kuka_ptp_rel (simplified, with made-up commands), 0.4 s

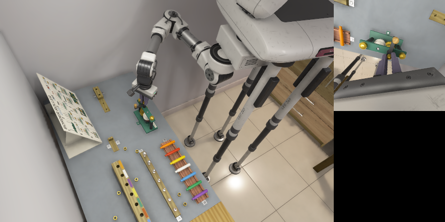R joints 74 97 -85 135 -81 88 17, 577 -37 146, 0 0 -100, 68 -73 0, 12. Torso joints 574. Base. Camera 761 652 1056, -25 -54 -81, -95 29 10

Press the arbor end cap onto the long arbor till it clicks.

PTP_REL {A1 -0.03, A2 -0.23, A3 -0.61, A4 0.06, A5 -0.59, A6 -0.28, A7 0.03}
GRIP(0.3)
